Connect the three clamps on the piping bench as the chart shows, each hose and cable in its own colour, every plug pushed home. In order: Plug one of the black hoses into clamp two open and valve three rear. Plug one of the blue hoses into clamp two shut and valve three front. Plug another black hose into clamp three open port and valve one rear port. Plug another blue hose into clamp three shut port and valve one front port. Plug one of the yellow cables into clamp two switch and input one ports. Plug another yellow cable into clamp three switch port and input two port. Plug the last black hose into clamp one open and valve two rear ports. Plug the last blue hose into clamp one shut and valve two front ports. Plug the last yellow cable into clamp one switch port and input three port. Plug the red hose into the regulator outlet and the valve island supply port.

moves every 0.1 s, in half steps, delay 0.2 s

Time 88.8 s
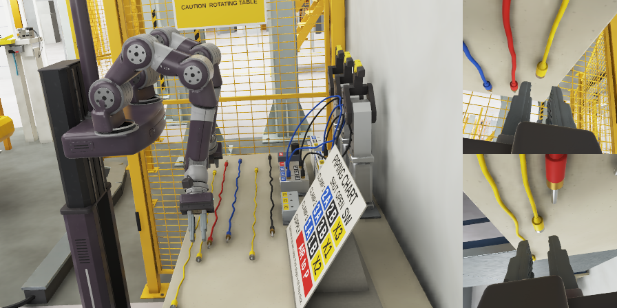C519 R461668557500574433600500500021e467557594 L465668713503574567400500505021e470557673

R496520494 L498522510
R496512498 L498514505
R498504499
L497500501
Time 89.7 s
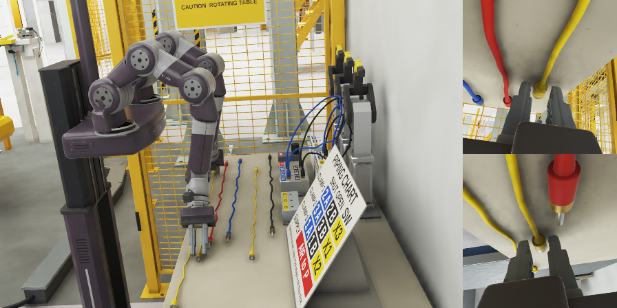C519 R461677552499574433600500498021e467565590 L465677719502575567400500503021e472565677

hold
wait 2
R499498502 L497496501
R499492502500502500500 L497492501499498497500
R499484502503504499500 L498484499497496497500
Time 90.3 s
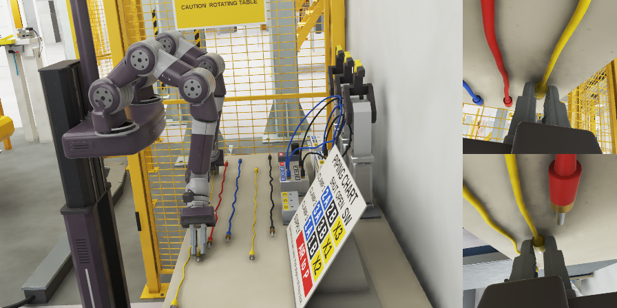C519 R460677552499575433600500498013e467565590 L466677719502574567400500503013e472565678

R500468500508506497500 L501470498494492493500
R503456499511510494500 L503456497490486489500
R507452499514514493500 L509450489483480488500
R513452500517518492500 L520450481478474490500
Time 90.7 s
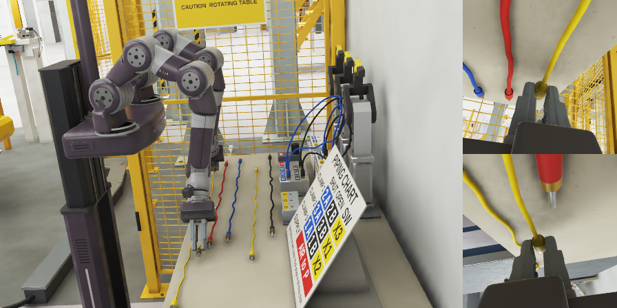C519 R461672552498577437600499495013e466560589 L466672718502577564400504498013e471560679

R521458498519520491500 L529454471469470490500
R527464499520520489500 L536458464463468490500
R529466500519520487500 L541460459458468490500
R528466497519518487500 L541460459454470490500
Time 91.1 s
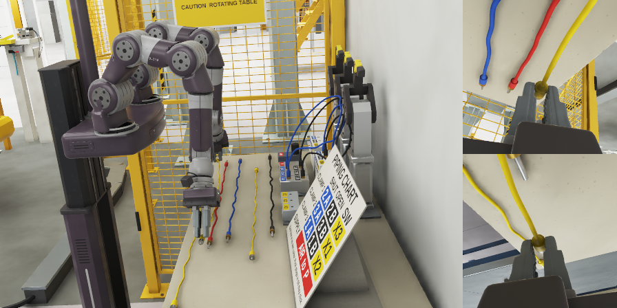C519 R465662552495585448598494481013e463545584 L471661713498588547403510477013e469543685

R528466497520518485500 L540460461457472487500
R529466500518518484500 L541460459461472484500
R529466500518518484500 L539460458464474483500
R531466499521520483500 L541460459464476482500
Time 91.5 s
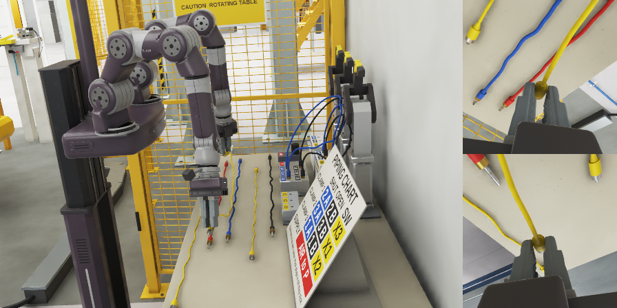C519 R471656551498592460594488467013e460535580 L479653705498598521411508456013e468528694

R529466498521520483500 L541462459464476482500
R529466500520518481500 L539462458466476482500
R529466500519518478500 L539462458473476481500
R530464501520520476500 L541462459479474479500
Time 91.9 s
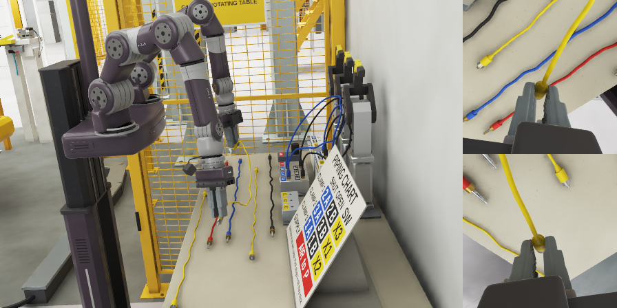C519 R478648551505596474586482452013e457526575 L488645696510599495422505438013e467519699

R528466502521520474500 L540462455486474478500
R529470504521518474500 L540464450492472479500
R531470505522520475500 L541466448494470480500
R530472507523520478500 L541468448495472482500
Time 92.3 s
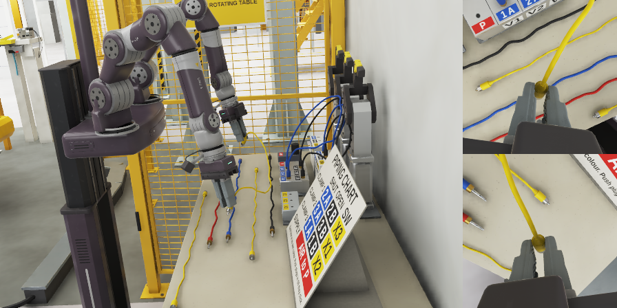C519 R485640551520597487574476437013e452520572 L497636687527595483436505423013e462515697

R527476508522518481500 L539472452497474488500
R524480509519516487500 L533476456500474491500
R524480509520514489500 L532476455500474491500
R529476509525516489500 L536472450497470488500
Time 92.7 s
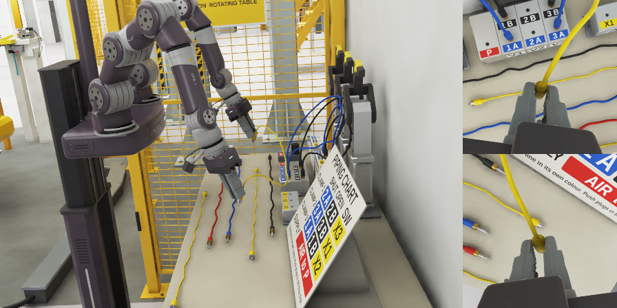C519 R492634553536593500558478422013e449517569 L507629673543590489457509410013e454514688

R533474509528516491500 L541470444498466486500
R535472509533514495500 L544468443499462482500
R534472507537512501500 L542466442501462478500
R532472506539510502500 L539466443501462474500
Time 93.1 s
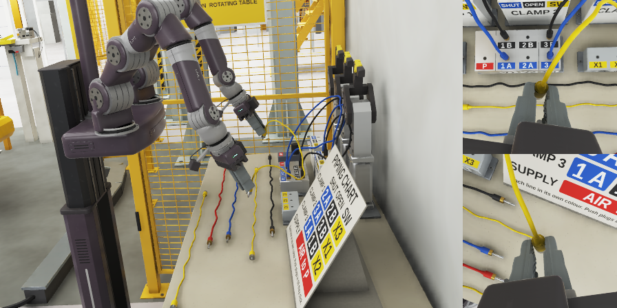C519 R500629554542590513547491412013e450516567 L516623661552585499480510403013e456513677

R533474510537510501500 L538468445497464472500
R530478520532508502500 L541476453492470474500
R528484535527508499500 L545488463490476478500
R525496555518508495500 L553504480492484483500
